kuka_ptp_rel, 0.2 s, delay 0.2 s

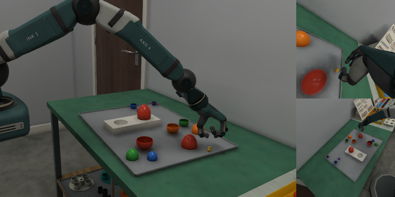R joints 36 51 80 11 0, 627 -395 52, 0 0 -100, 81 -59 0, 7, tips 17 31 106, 18 63 108, 6 43 74. Torso joints 599. Base. Camera -111 -878 440, 65 71 -28, 75 -67 3

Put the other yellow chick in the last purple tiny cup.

PTP_REL {A1 -0.01, A2 1.11, A3 -0.09, A4 -1.03, A5 0.01}
GRIP(7.4)
